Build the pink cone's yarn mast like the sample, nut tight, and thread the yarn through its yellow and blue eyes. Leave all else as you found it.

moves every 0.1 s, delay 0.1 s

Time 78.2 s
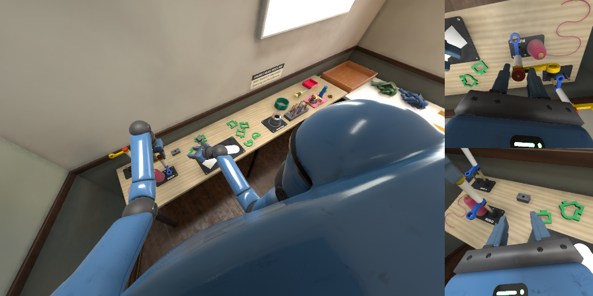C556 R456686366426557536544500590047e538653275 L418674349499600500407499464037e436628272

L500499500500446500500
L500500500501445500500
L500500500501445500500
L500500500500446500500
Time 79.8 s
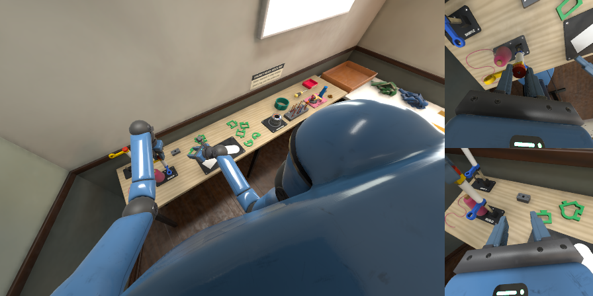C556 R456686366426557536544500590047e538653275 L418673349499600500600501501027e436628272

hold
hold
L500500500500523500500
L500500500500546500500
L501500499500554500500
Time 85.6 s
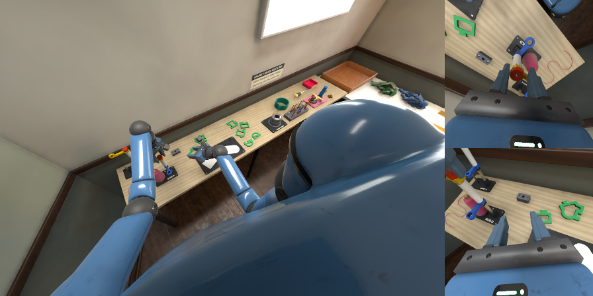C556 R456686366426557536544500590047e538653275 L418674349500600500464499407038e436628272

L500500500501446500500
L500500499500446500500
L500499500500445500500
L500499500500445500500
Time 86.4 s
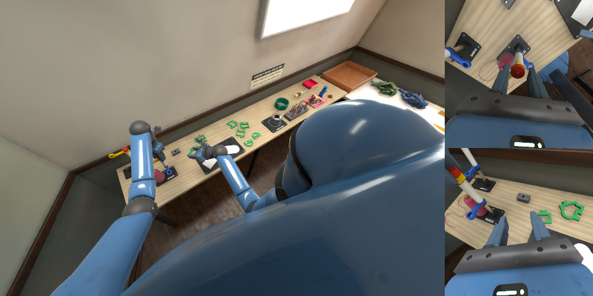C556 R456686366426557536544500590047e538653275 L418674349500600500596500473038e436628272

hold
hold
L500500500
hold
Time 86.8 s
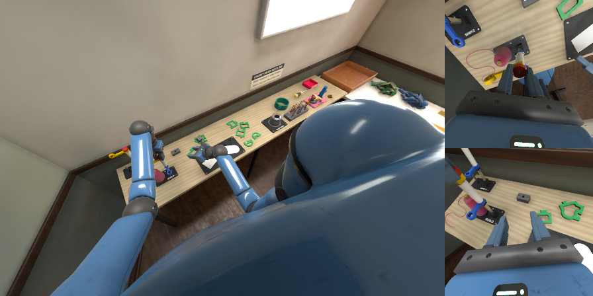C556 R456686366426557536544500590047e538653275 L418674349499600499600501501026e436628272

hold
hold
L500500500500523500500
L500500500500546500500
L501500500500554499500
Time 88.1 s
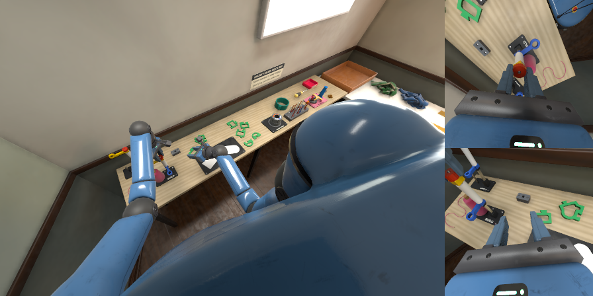C556 R456686366426557536544500590047e538653274 L418674349499600502468501405026e436629271

L501500497498555500500
L501500496498555500500
L501500496497554500500
L500500496497554500500
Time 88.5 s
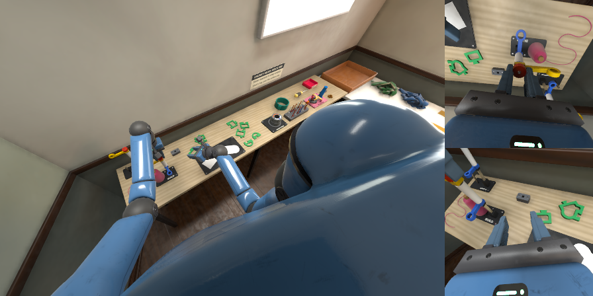C556 R456686366426557536544500590047e538653274 L418674349499600502408500460026e436629271

L500500496498555500500
L500500496498555500500
L500500497498554501500
L500500497498554500500
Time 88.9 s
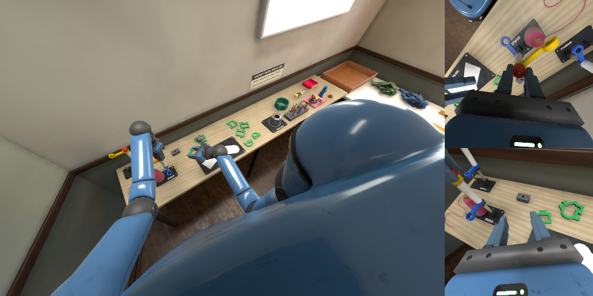C556 R456686366426557536544500590047e538653274 L418674349499600501409499542026e436629272

L499500497498554500500
L499500497498555500500
L499500497498555499500
L499500497498554499500
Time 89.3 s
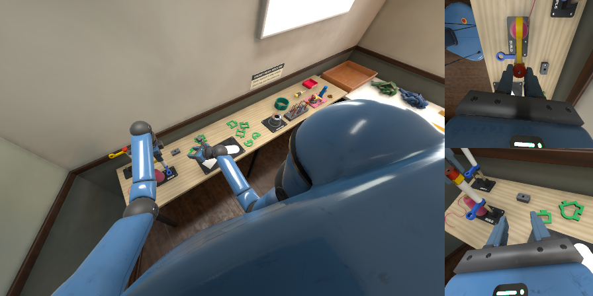C556 R456686366426557536544500590047e538653274 L418674349499600501470498595026e436629272

L499500497498554500500
L499500498498554500500
L499500498497555500500
L499500498497555500500
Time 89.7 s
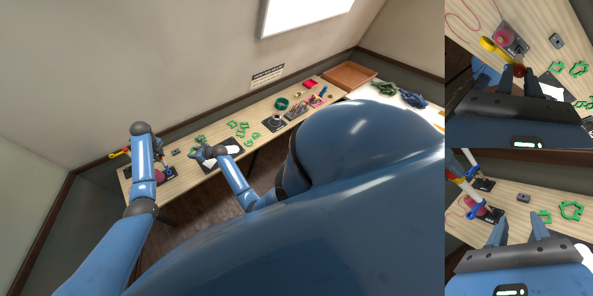C556 R456686366426557536544500590047e538653275 L418674349499600502550499587026e436629271

L499500498498551500512
L499500498498531500500
hold
hold
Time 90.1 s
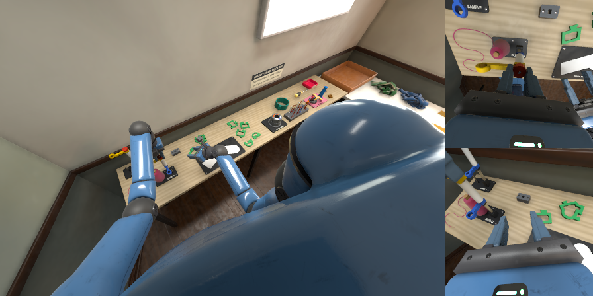C556 R456686366426557536544500590047e538653275 L418674349500600501590500544026e436629272

L500500498499500501500
hold
hold
hold
hold
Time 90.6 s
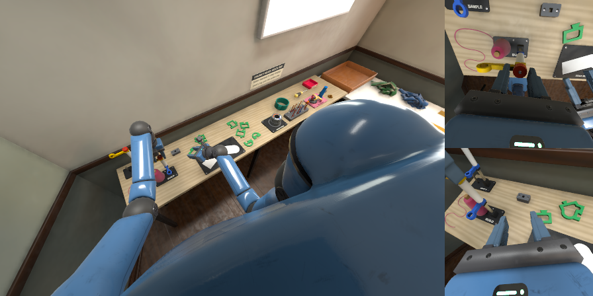C556 R456686366426557536544500590047e538653275 L418674349499600500590501544038e436629272

L500500500500477500500
L500500500500454500500
L500499500500446500500
L500499500501446500500
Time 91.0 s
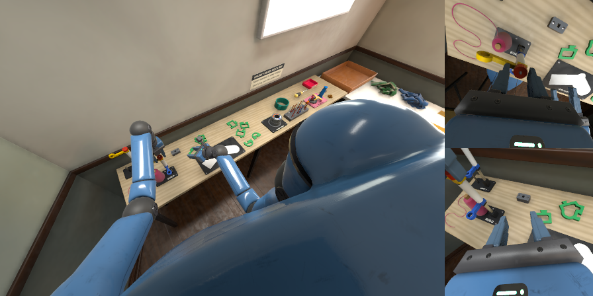C556 R456686366426557536544500590047e538653275 L418674349499600500562501579038e436628272

L500500500501446500500
L500500500500445500500
L500500500500445500500
L500500500500446500500
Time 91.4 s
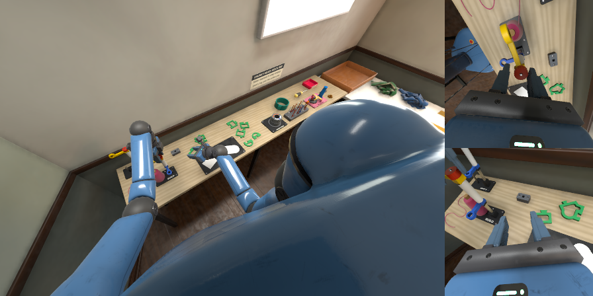C556 R456686366426557536544500590047e538653275 L418674349499600500483500599038e436628272

L500500499500446500500
L500499499501445500500
L500500499501445500500
L500500500500446500500
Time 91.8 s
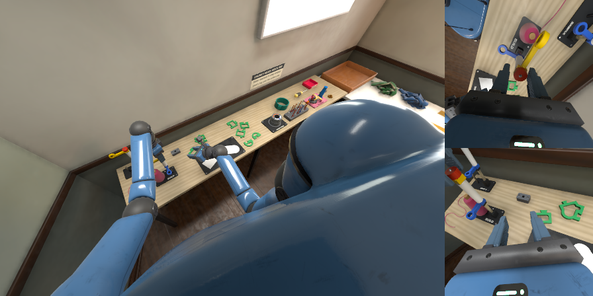C556 R456686366426557536544500590047e538653275 L418674349499600500416499554038e436629272

L500499500500446500500
L500499500500445500500
L500500500500445500500
L500500500500446500500
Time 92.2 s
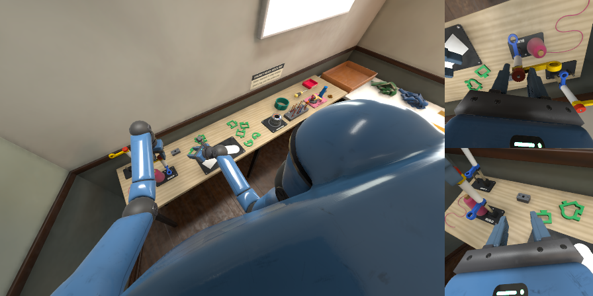C556 R456686366426557536544500590047e538653275 L418674349499600500403499474038e436628272

L500500500501446500500
L500500500501445500500
L500499499500445500500
L500499500500446500500
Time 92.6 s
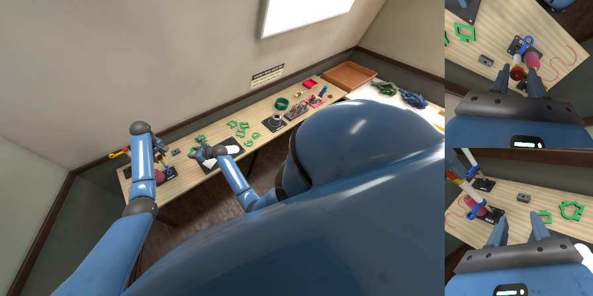C556 R456686366426557536544500590047e538653275 L418674349499600500454500411038e436628272

L501500500500446500500
L501500500501446500500
L500500500501445500500
L500500499500445500500
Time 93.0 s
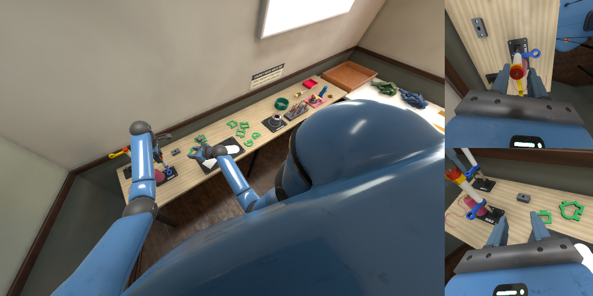C556 R456686366426557536544500590047e538653275 L418674349499600500535500406038e436628272

L500499499500445500500
L500499500500446500500
L500500500500446500500
L500500500500449500462
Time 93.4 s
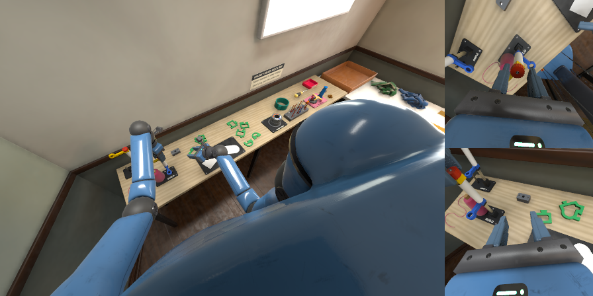C556 R456686366426557536544500590047e538653275 L418674349500600500593500463038e436628272

L500500500500468500500
hold
hold
hold
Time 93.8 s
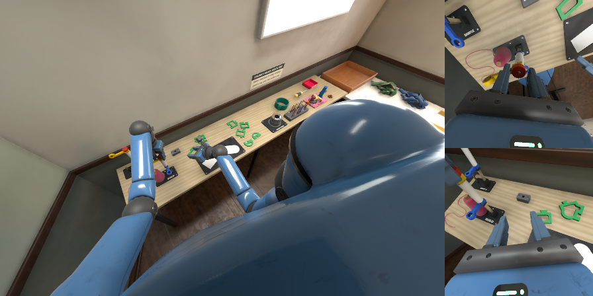C556 R456686366426557536544500590047e538653275 L418674349500600500600500501030e436628272

hold
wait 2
L500500500500522500500
L500500500500545500500
L501500499500554500500
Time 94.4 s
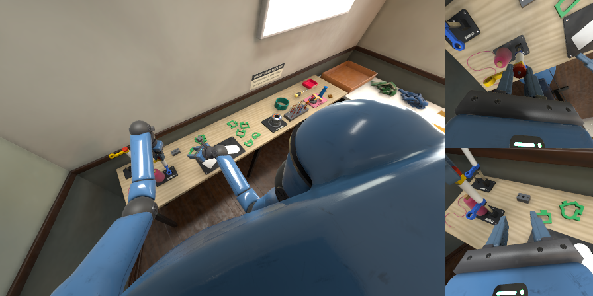C556 R456686366426557536544500590047e538653275 L418674349500600500599500487026e436628272

L501500499500554500500
L501500499499554499500
L501500499498554499500
L502500499498554499500
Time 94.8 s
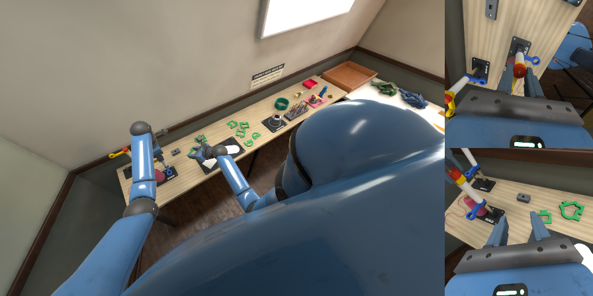C556 R456686366426557536544500590047e538653275 L418674349498600501558502419026e437629272

L502500498498554499500
L502500498498554499500
L501500497497554499500
L501500497497554499500
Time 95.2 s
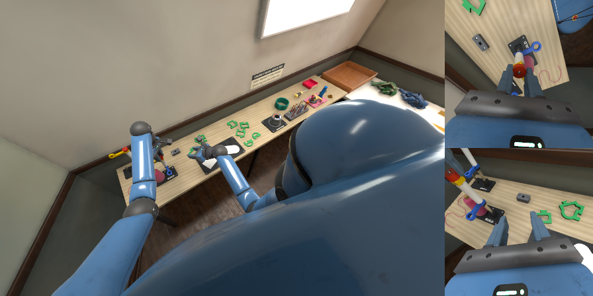C556 R456686366426557536544500590047e538653274 L418674349498600502480501402026e437629271

L500500497498554500500
L500500497498555500500
L500500496498556500500
L500500496498556500500
